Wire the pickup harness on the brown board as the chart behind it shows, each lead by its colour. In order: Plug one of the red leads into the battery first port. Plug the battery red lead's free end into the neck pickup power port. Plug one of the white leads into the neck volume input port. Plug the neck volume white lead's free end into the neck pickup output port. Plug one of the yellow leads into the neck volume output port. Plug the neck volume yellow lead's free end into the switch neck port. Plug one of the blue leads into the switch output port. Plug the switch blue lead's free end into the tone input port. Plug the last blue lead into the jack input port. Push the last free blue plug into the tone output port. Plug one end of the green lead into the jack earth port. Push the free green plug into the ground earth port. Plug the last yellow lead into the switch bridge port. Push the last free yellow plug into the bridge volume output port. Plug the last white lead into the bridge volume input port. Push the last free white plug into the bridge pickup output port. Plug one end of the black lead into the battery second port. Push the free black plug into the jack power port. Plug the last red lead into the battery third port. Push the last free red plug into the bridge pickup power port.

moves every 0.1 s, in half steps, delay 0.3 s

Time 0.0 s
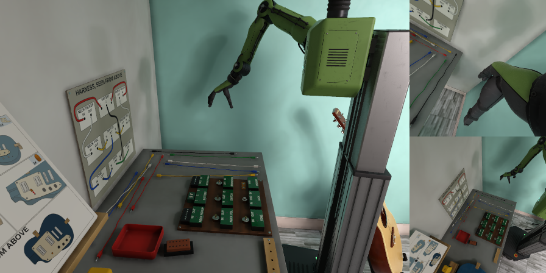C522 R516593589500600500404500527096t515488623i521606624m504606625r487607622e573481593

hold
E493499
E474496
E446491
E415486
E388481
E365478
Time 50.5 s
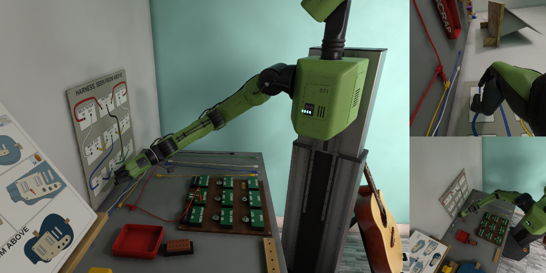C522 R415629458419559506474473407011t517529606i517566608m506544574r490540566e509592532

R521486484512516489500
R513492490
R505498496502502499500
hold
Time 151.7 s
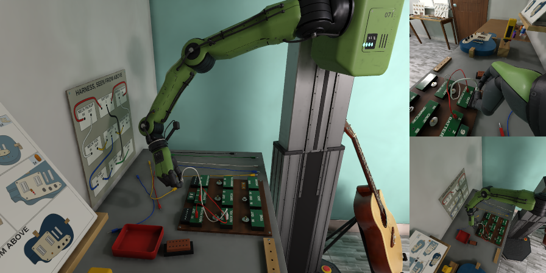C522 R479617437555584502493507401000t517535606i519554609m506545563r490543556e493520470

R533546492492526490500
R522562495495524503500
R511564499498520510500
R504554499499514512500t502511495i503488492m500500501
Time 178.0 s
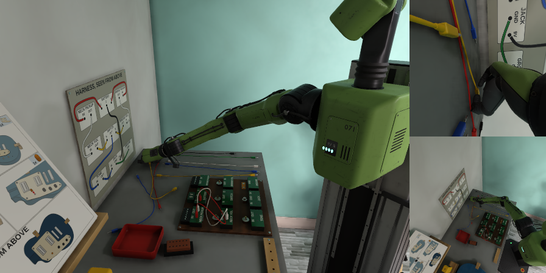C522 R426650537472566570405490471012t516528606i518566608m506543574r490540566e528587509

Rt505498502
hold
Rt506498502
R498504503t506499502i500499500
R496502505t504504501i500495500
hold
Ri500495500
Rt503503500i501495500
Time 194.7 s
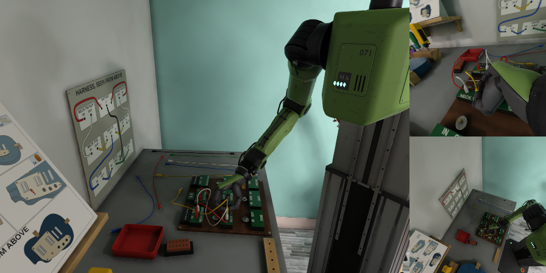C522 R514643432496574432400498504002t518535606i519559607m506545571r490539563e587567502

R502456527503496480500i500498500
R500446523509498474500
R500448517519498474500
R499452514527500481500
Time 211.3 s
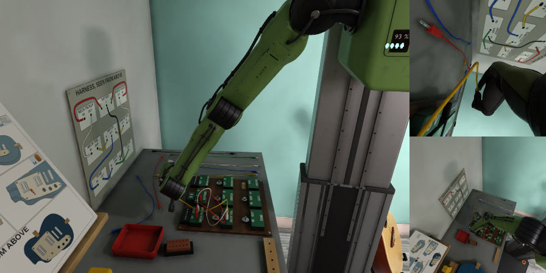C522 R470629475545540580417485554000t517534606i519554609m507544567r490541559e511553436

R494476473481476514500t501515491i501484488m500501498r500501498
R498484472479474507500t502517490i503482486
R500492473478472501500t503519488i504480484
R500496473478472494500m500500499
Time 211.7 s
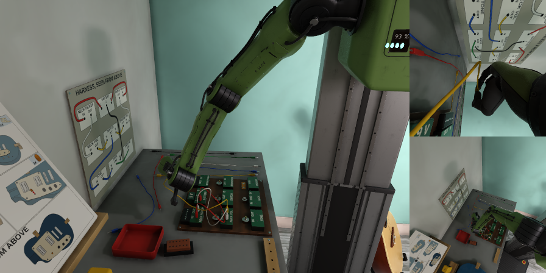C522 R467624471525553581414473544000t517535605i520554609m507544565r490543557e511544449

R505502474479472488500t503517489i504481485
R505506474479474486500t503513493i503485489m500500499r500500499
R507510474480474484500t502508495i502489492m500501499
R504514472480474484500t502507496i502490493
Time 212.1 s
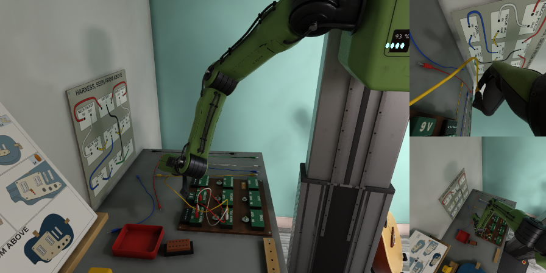C522 R466621464508567574407479529000t516535606i519554609m507545563r490543556e509534459

R500516473480474482500
R501518475480476482500m500499500
R503520475478476482500t501509495i502489492m500499501
R502518473477478480500t501507496i502490493
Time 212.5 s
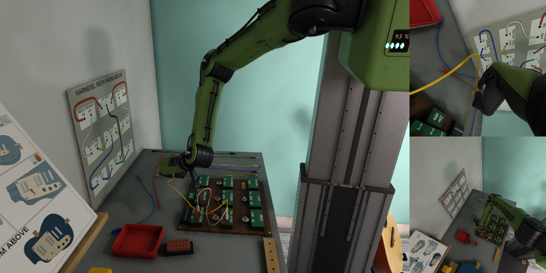C522 R467624458502577564401493511000t516535606i519555609m507546562r490543555e506525462

R502518473477478480500t501510495i502488492
R500520473475480481500t501512494i500487491r500500501
R498520474475482481500t502514492i501485489
R500516473473482481500t503516490i504483487
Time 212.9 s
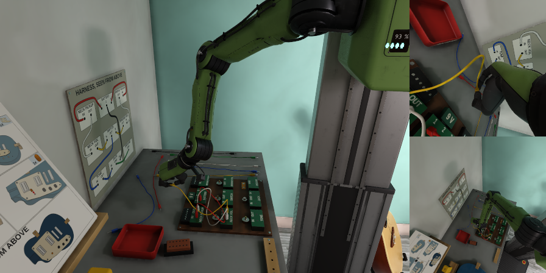C522 R467628452503586551401507492000t517535605i521554609m507545562r490543555e503519463

R500514473473482479500t503515491
R502510473473484479500t503516490
R502506473473486479500t503515491i504483488r500500499
R503504475471486480500t502511494i503487491m500501499
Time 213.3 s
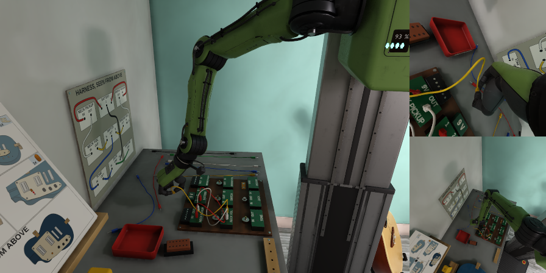C522 R467633445509593535405519475000t517535606i519554609m507545563r490543556e501516463

R506500478471488480500t501507496i502490494
R508494480471488480500
R508488482471488480500m500499500
R508482482471490480500
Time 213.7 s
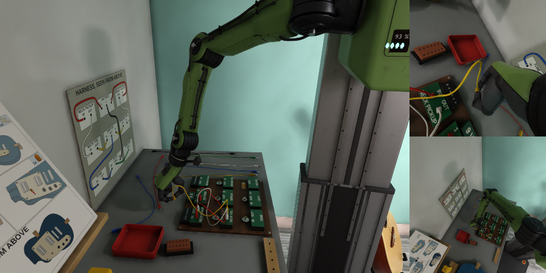C522 R468634439521596516412526460000t517535606i519554609m507545562r490543555e499514462

R511476483473490477500
R516470488473490477500
R519468492473492477500
R522464495473492477500t501510495i502488492m500500501r500500501
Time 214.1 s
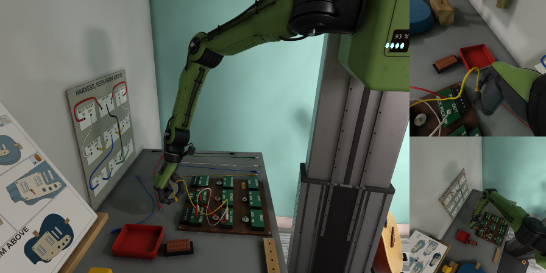C522 R471631434537593496422529445000t517535606i519554609m507545562r490543555e497513461

R528460496470492476500t501509495i502489492
R535458499472494475500
R541458501472496475500t502511494i503487491
R551462507472498473500t502513492i503485489
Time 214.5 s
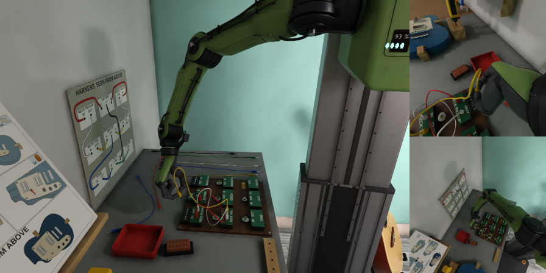C522 R475625432551584483430529435000t517535606i519554609m507545562r490543555e497514461

R562466511472502475500t503515491i504483488
R576472518473504477500t503517489i504482486
R586478527471504482500t503521487i505478483
R590492536473502498500t503519489i505479485
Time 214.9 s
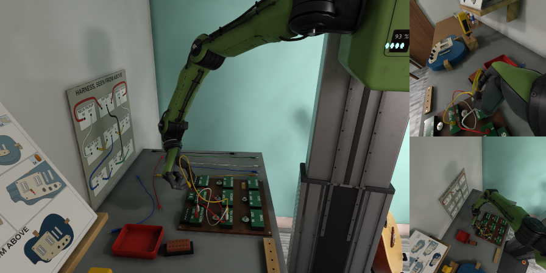C522 R484615432567567468438527427000t517535606i519554609m507545563r490543556e500515463

R588506538476500513500t503520488i505479484
R570520532487496523500t503519488
R547530527499494531500t503515491i504483487m500501499r500500499
R527534523507490533500t502511494i503487491
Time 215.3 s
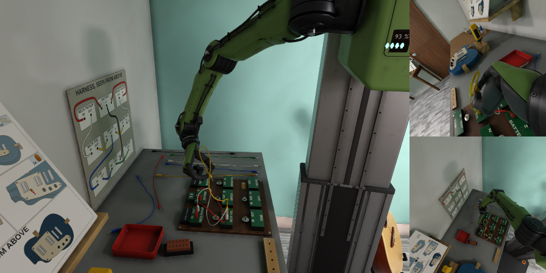C522 R502611437572552454438517423000t517535606i519554610m507545563r490543556e512520469

R519536520511490532500t502511495
R514544515515494530500
R510554510516498527500m500499500
R507556505515504521500t502512494i503486491
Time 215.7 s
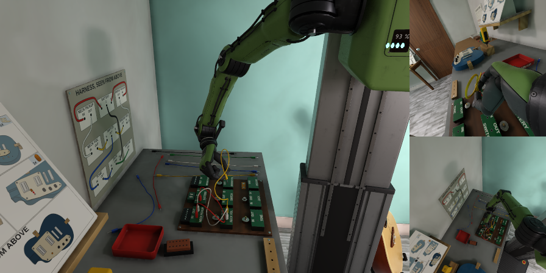C522 R514617444561565455440501420000t517535606i519554610m507546562r490543555e521523474

R504554501509508514500t502511495i503487492
R502542500506508509500t502512494i503486491m500500501
R502528500503506505500t502511494i503487491
R502514500
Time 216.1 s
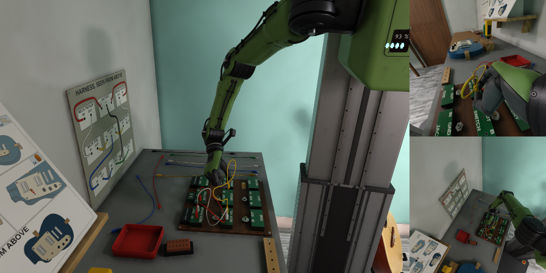C522 R515631446546581463440498420000t517535606i519554610m507545562r490543555e528529474

hold
hold
R500500500
hold
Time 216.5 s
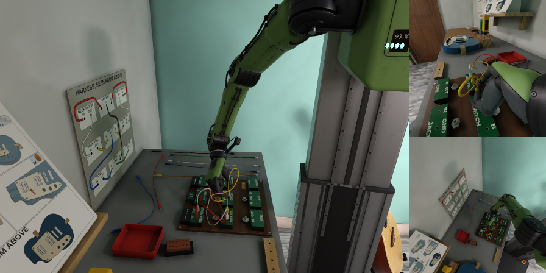C522 R516636446542583463437497422000t517535606i519554610m507545563r490543555e530532472

R496508501500504500500
R494514501500506500500
R498514500500506500500
R500512500500504500500
R500510500500504500500
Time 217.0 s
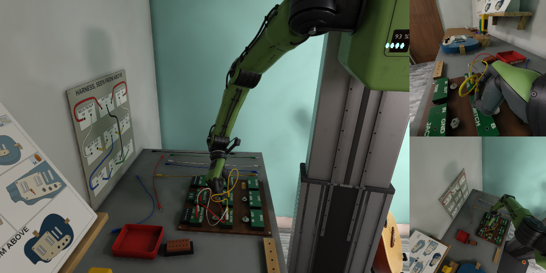C522 R515637446541583462436497423000t517535606i519554610m507545563r490543555e531533472

R500508502500504500500
R500508500500504500500
R502508500t502512494r500500501
R502506500t502514493i503485489
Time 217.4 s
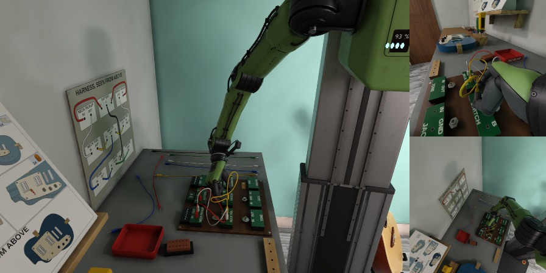C522 R515639447539583461433497426000t517535606i519554610m507545563r490543555e532536470

Rt503517491i504483487
Rt503518489i504481485
Rt503520488i504479484
Rt503522486i505478482
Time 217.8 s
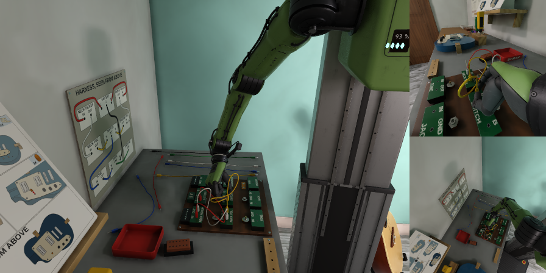C522 R515641447539583460432497427000t517535606i519554610m507545563r490543556e533537469

R502504498500502500500
R502506498
R502506498500502500500
R502508498500502500500
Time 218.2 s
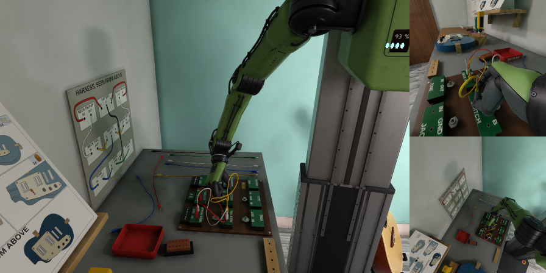C522 R515641447539583460432497427000t517535606i519554610m507545563r490543556e533537469

R502506498500502500500
hold
hold
hold
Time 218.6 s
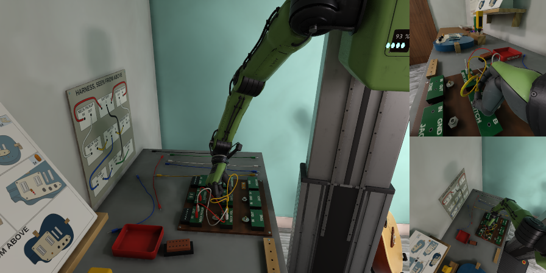C522 R515642447538583460431497428000t517535606i519554610m507545563r490543556e533539468

R503506497500502500500
R503508497500504500500
R503510497500504500500
R503512497500504500500
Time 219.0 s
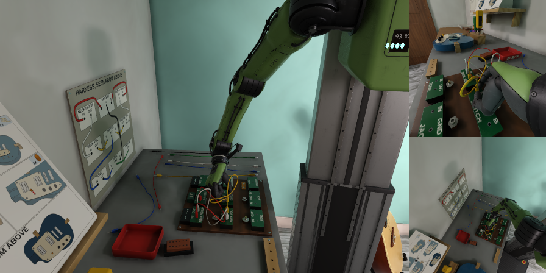C522 R515642447538583460431497428000t517535606i519554610m507545563r490543556e533539468

R503514497500504500500
R501516496502504500500
hold
hold
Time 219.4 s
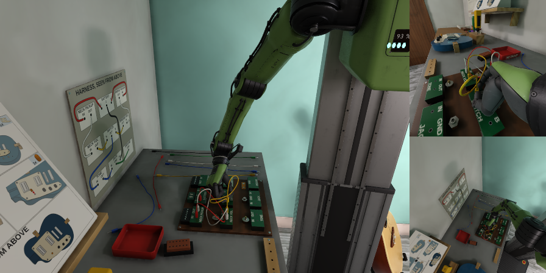C522 R515643447537583458429496430000t517535605i519554609m507545563r490543556e534541466

hold
R502506498t502519489i504480484m500500501
R502504500500500500500t501511495i502490491m500499505r500498504
Rt500500501i500503497m500498508r500497507
R502502500t499499501i499505498m500500506r500499506
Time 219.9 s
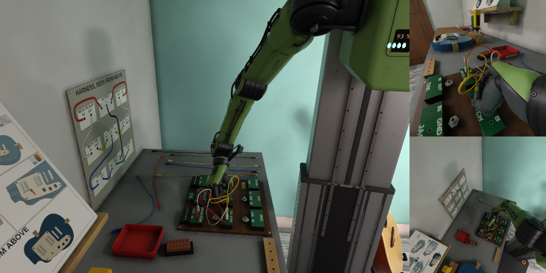C522 R515643447537583458429497430000t518535605i519554610m507545563r490543556e534541466

R498494502500500498500t499492503i498511499m500500506r500499506
R493486508499500496500t499492503i497510501
R486478513499498496500t500495500i499505500
R483470516497498495500t500500499i500500501
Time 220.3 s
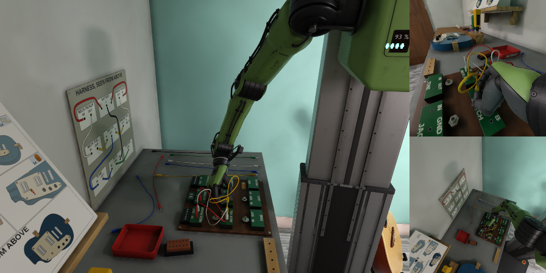C522 R515644447537583458429497430002t518534606i519558607m507544570r490541563e534542466

R478460513494498491500i500498500
R471448508493496485500
R463436498491496479500
R455428491489494478500
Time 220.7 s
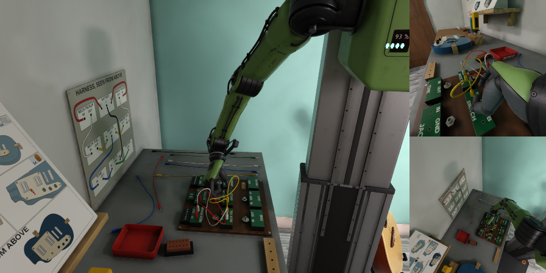C522 R512638450541581457429498429011t517528607i517565608m507544574r490540566e532539468

R448426487487494476500
R450434484487494478500
R471460490493496487500
R493486497
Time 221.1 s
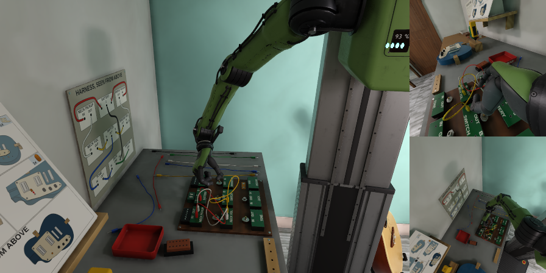C522 R502621449556568453433504426010t517529607i518565608m507544574r490540566e520529469

hold
R502500500
hold
hold
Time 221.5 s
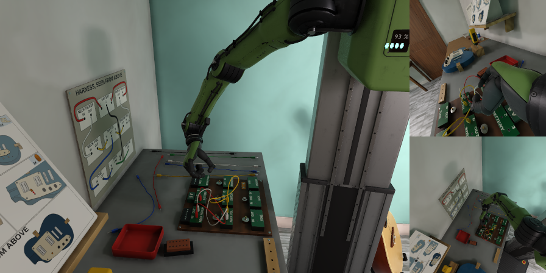C522 R498616448561564453435506425010t517529607i518565608m507544574r490540566e516527469

R500500498
R500500498
hold
hold
